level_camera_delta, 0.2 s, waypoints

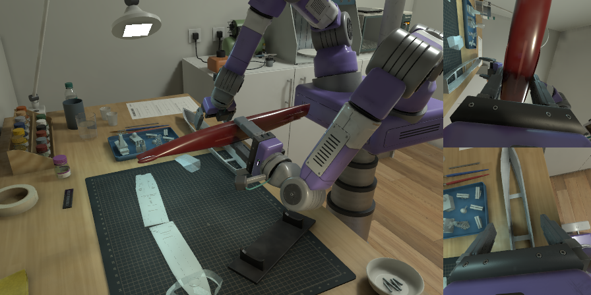R -34 462 1137, -25 80 55, 91 0 41, 94. L 40 351 796, -54 -24 80, 14 -97 -20, 57. Camera 547, 0 44 90, 100 0 0

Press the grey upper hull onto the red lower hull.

R499512502500500500500 L500500500500500500491
